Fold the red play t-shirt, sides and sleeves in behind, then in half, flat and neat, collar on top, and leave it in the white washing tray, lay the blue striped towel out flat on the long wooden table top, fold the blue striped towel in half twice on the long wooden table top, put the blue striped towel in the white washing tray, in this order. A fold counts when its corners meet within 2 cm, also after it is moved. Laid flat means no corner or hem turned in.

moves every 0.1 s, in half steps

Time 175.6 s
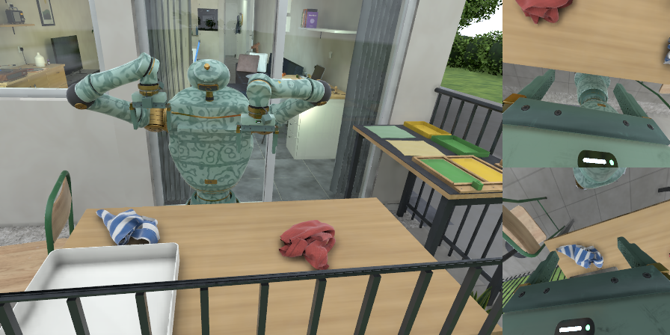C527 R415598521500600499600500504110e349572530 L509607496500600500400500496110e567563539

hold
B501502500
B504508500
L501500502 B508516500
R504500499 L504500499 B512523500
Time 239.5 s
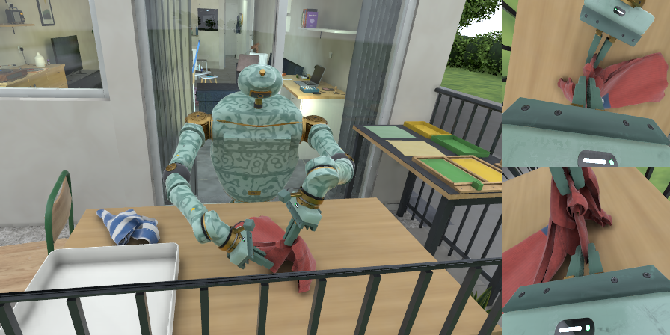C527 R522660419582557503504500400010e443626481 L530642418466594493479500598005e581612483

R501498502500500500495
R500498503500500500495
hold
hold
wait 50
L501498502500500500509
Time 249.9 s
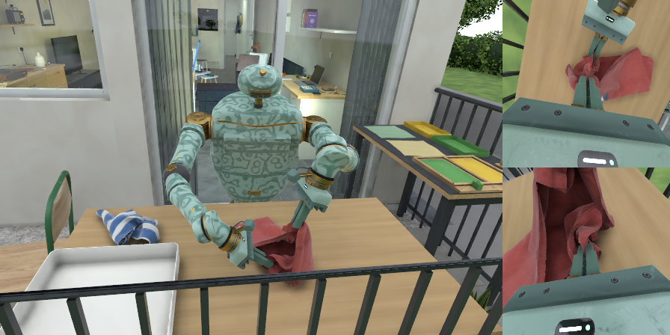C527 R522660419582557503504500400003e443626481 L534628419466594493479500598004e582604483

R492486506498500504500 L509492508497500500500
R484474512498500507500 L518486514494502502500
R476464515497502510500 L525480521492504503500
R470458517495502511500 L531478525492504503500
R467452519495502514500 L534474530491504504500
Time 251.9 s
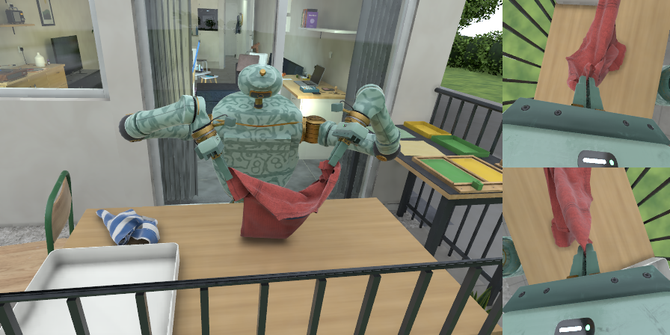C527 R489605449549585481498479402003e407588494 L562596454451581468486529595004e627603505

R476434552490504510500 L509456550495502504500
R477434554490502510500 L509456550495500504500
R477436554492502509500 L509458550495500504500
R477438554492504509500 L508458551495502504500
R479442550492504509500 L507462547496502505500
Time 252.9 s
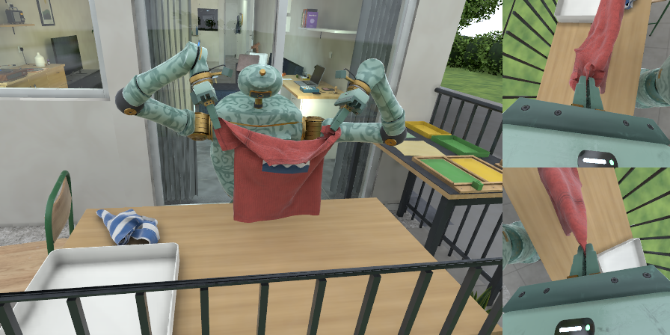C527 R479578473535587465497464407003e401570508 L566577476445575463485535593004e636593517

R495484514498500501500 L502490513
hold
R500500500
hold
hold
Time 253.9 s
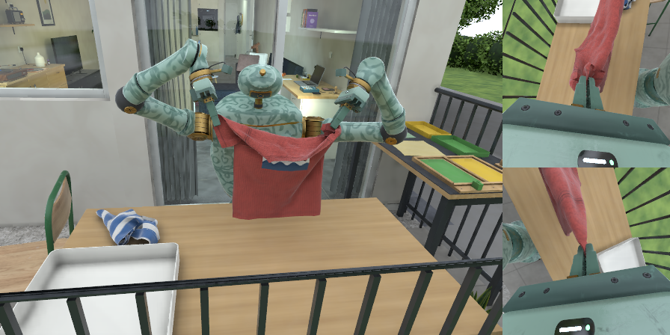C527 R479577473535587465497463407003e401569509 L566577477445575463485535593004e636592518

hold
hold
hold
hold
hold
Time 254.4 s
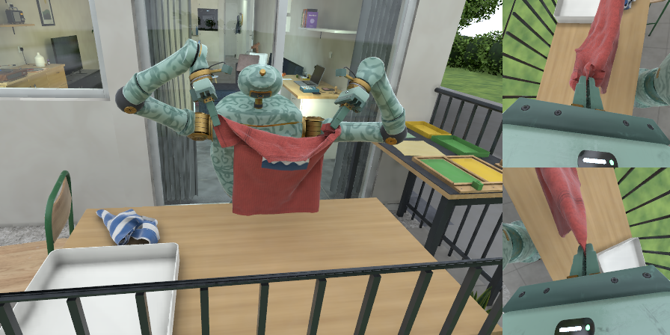C527 R479577473535587465497463407003e401569509 L566577477445575463485535593004e636592518

hold
hold
hold
hold
hold
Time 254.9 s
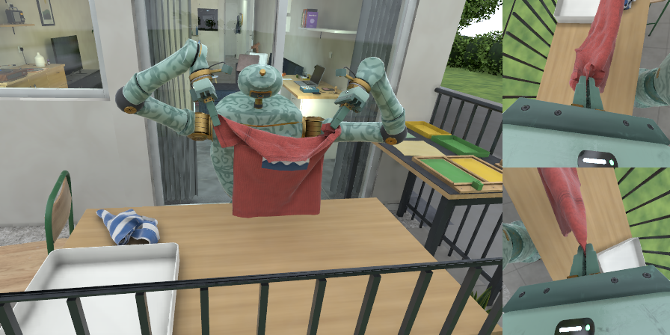C527 R479577473535587465497463407003e401569509 L566577477445575463485535593004e636592518

hold
hold
hold
hold
hold
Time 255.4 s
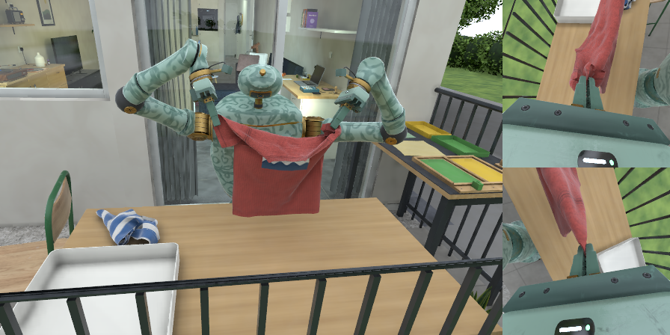C527 R479577473535587465497463407003e401569509 L566577477445575463485535593004e636592518

hold
hold
R498500507500500503500 L502500506498500501500
R495502514 L504502512
R493502520501500504500 L507502520501500502500
R491502522502502506500 L505502524502502503500
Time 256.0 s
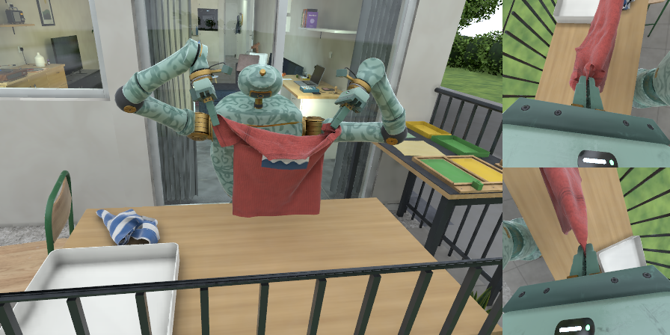C527 R477577476533588465498464407003e401568510 L567577480444575463485534593004e638593520

R491504524502502506500 L506504525502502503500e511510515
R491504524502500506500 L509506526502502503500e511512515
R491504524502500506500 L508506524502502503500
R491504522504500505500 L507504522
R491502519502500503500 L507502520501500502500
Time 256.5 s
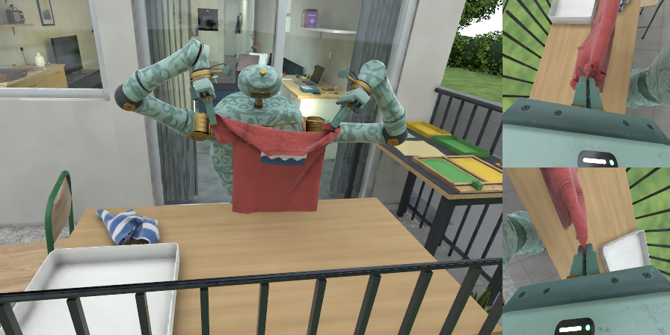C527 R475579481528590467499466406003e400567512 L569579485442574465485532593004e641595524

R493502515501500504500 L505502516501500502500
hold
R500500503
hold
hold
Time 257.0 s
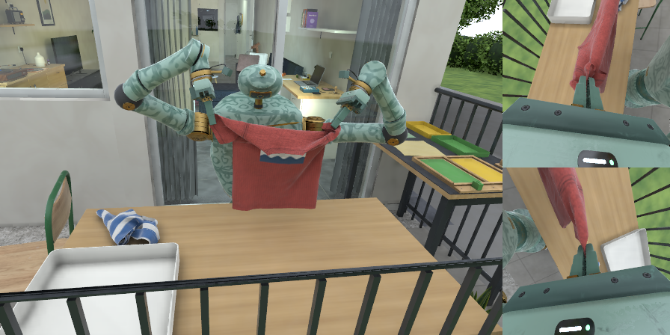C527 R474579483526591467500466406003e399567513 L569579487441573466485532594004e642596526

hold
hold
hold
hold
hold
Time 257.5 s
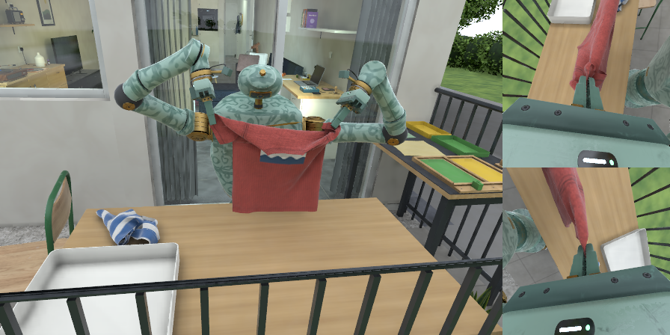C527 R474579483526591467500466406003e399567513 L569579487441573466485532594004e642596526

hold
hold
hold
hold
hold
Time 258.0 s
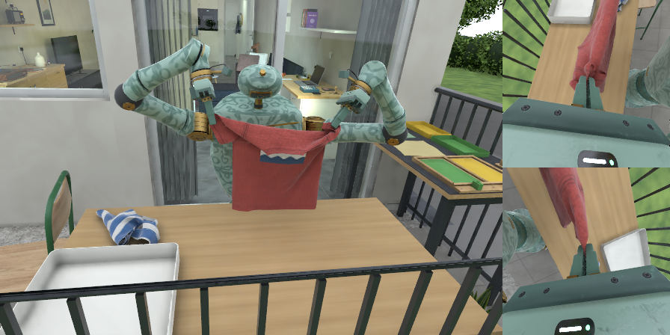C527 R474579483526591467500466406003e399567513 L569579487441573466485532594004e642596526

hold
hold
hold
hold
hold
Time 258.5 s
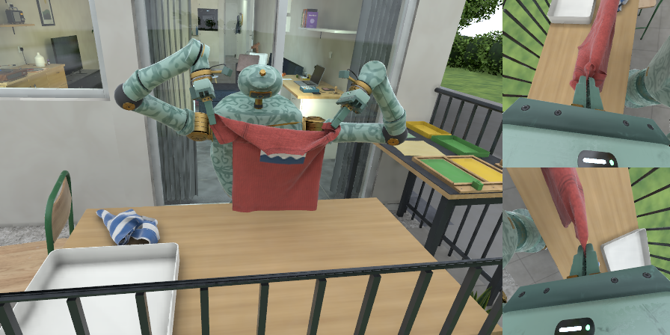C527 R474579483526591467500466406003e399567513 L569579487441573466485532594004e642596526

hold
R499502516 L501502514494498499500
R498506531497502500500 L500506530489496495500
R498506544492502499500 L500508544487494492500
R496508548492500499500 L499508550484494492500
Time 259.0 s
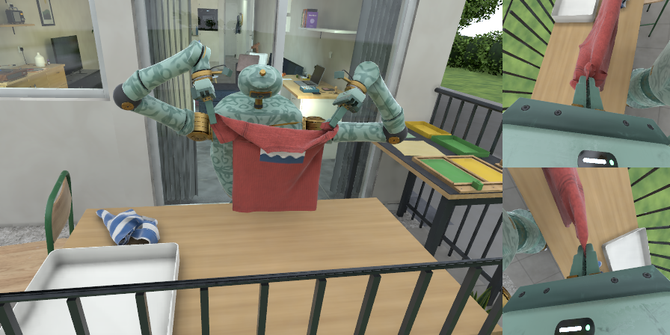C527 R474581490527589463499462407003e397567515 L569581494445572458483539590004e644596531

R495512551493500500500 L499512550484494492500
R496514548494500499500 L500516547486494491500
R497516540496500501500 L500518537490496493500
R497520527497500500500e489504513 L499520526492498496500
R500526510500500500500 L500528510498498497500
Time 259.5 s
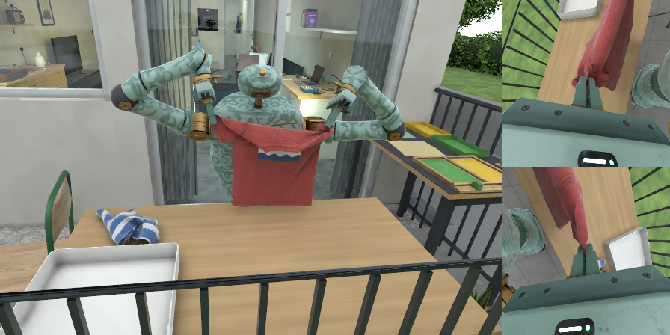C527 R473586499527587459498458409003e394569519 L569586503451570448482550585004e647597541

R499534498506500501500 L502532499503500498500
R499542488507500500500 L500540490509502498500
R501548484508500501500 L501548484512504499500
R500550483508498501500 L501550482513504501500
R500550480510498500500 L503550480513504501500
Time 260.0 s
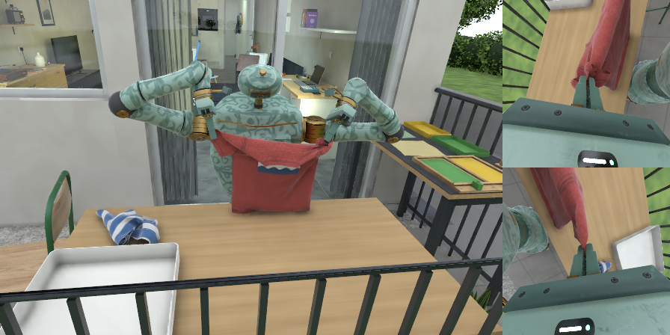C527 R473598496527590466499465406003e392575516 L569598500450575456484542589004e649601546

R499548476508498501500 L502548476513504501500
R500546470508500501500 L501546472511502502500
R501546464507500500500 L502544466511502502500
R500544460507500500500 L502544462511504502500
R501544454508498501500 L501544454511504502500
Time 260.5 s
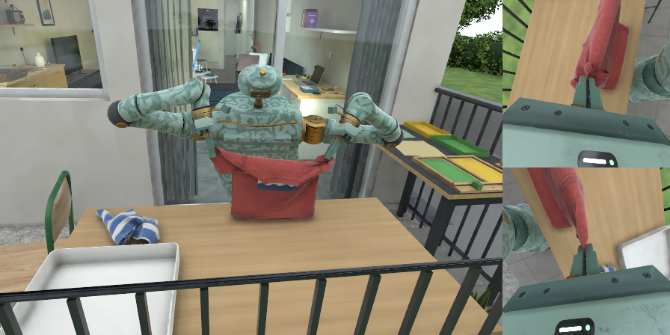C527 R474609488527592473500472404003e391582512 L570609492448578466487532594004e649605545

R501546450508498501500 L503544450512504503500
R501544447506500501500 L504542448512504503500
R500542446506500501500 L503540446511504505500
R501542444506500501500 L503540446510502503500
R503540446507500500500 L503540446510502503500
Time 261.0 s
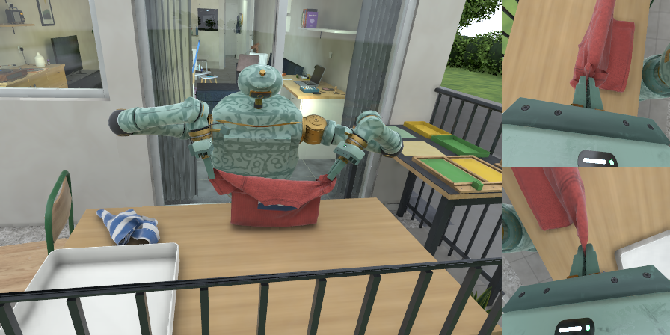C527 R474622471526595481501480402003e394588506 L570622476444580477490520597004e646612535

R501538447506500501500 L502536449507502502500
R501536450506498501500 L502536449507502502500
R501536450 L502534449505502504500
R501536450503500500500 L502534449505502504500
R501536447504500499500 L504534448504502502500
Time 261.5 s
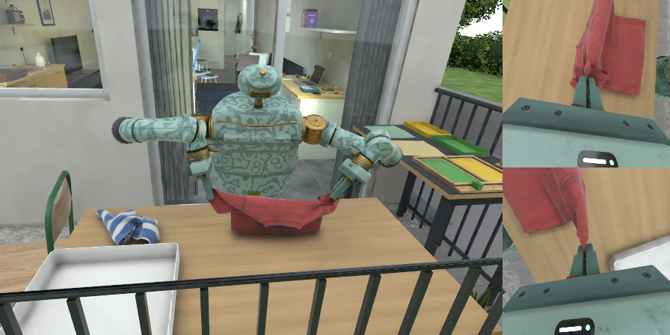C527 R475632457526595486502485401003e398593501 L571632461441579484492514599004e641619526

R503534446506500501500e523504478 L503534446502502503500
R500534446e525508477 L503534446502500503500
R501532447503500500500e525512477 L503532446502500503500
R502532449503500500500 L504530448502500503500
R501530450503500500500 L503528450502500503500
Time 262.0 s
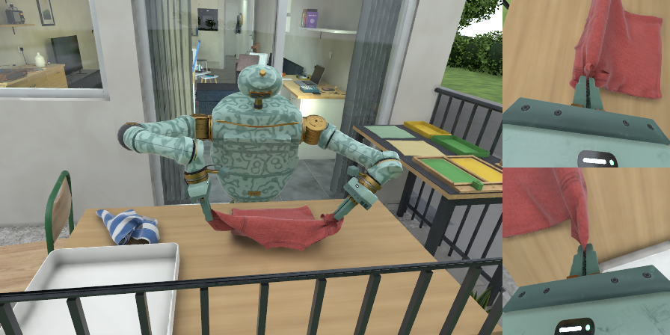C527 R475641443526596490502489401003e405596494 L572641447438577487492510599004e634625516

R501526457503500500500 L502526456502500503500
R502522462 L502522462502500503500
R501518467500500500500 L502518469
R499514476500500500500 L502514476500500500500
R499506488 L501506487
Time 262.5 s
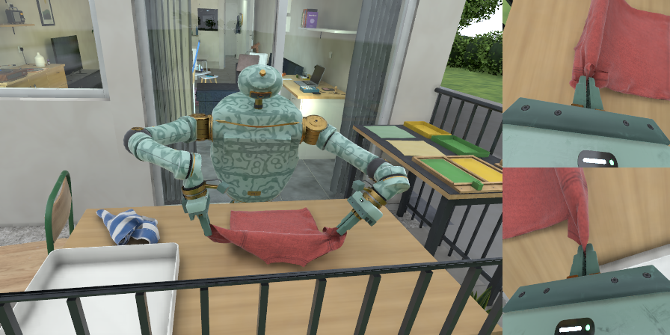C527 R476646434526596492503491400003e411598490 L572646438436576489493509599004e628627510

R499500498500500500500 L500500497500500500500
hold
R501498502
hold
hold
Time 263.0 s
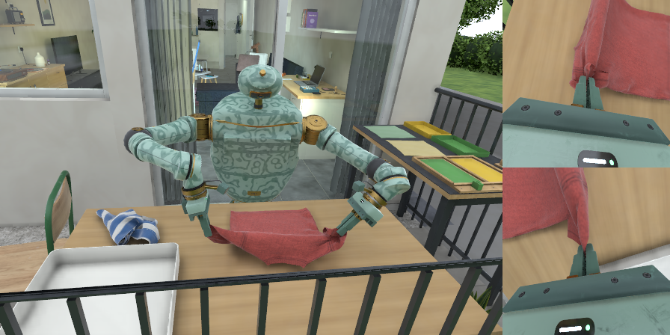C527 R476647433526596492503491400003e411599489 L572647437436576489493509599004e628627510

hold
hold
hold
hold
hold
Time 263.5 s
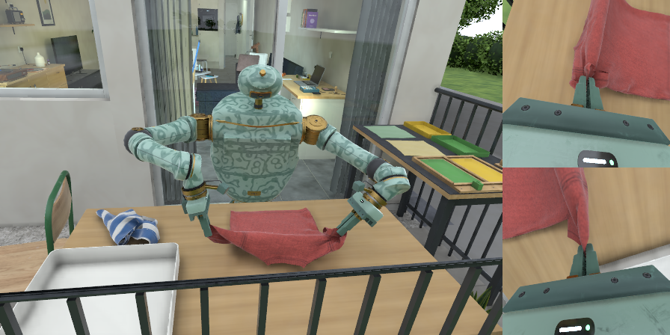C527 R476647433526596492503491400003e411599489 L572647437436576489493509599004e628627510

R500506503 L500506503
R499514506 L501514504
R499520506 L499520506
R500522507 L500522507
R499524508 L502524509502500499500
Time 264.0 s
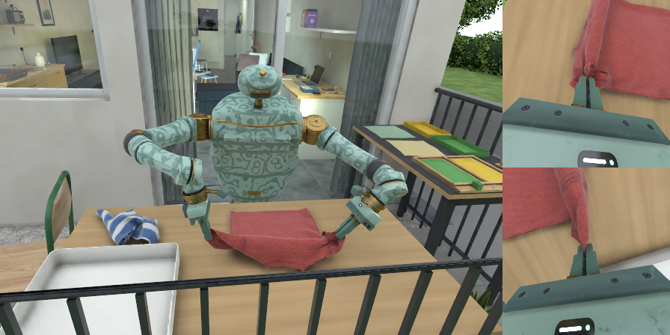C527 R476651434526596492503491400003e410601490 L572652439436576489493509599004e628630511

R498524511 L500524510
R499524513 L499522513
R499522516 L499522516
R499520518 L499520518
R498520521 L498522521
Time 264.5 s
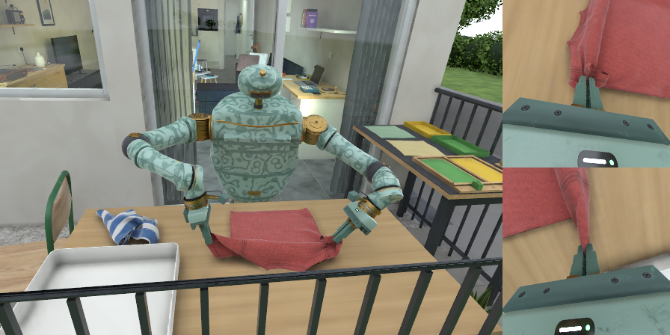C527 R476657438526596492503491400003e408604491 L572657442436576489493508599004e630633514

R500520520 L500520520
R500520517 L500518517
R499520513 L501520514
R498518511 L499520513
R498518511 L500520510
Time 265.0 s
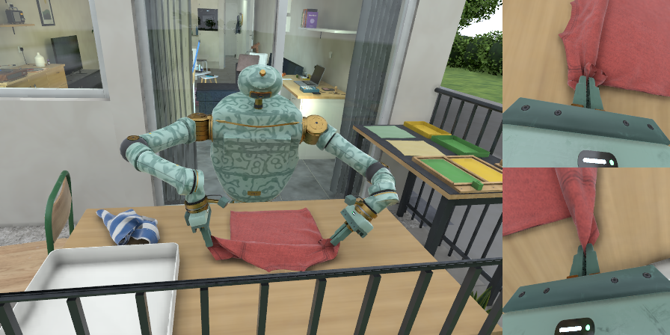C527 R475663442526596492503491400003e406607492 L572664446436576489493508599004e632635519

R500518510 L500516507
R499516506 L499516506
R500514503 L501514504
R500512500 L500512500
R501512494 L500512493
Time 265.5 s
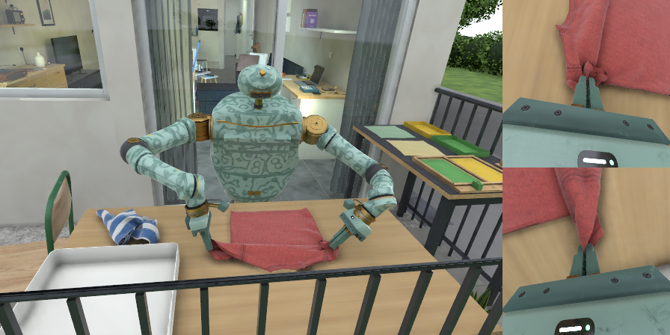C527 R475668442526596492503491400003e405609493 L572668446436576489493508599004e631637520

R501510487 L501510487
R500508483 L501508484
R501506484 L499506486
R501504487 L501506487
hold
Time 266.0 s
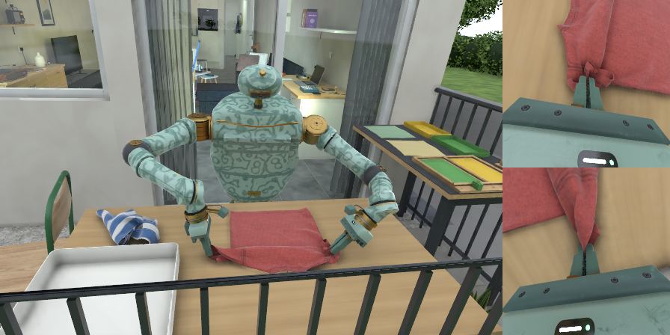C527 R476670438526596492503491400003e408611491 L572670443436576489493508599004e629638517

hold
hold
hold
R499500496 L501498494
R499498488 L502498489
R501498482 L503498483
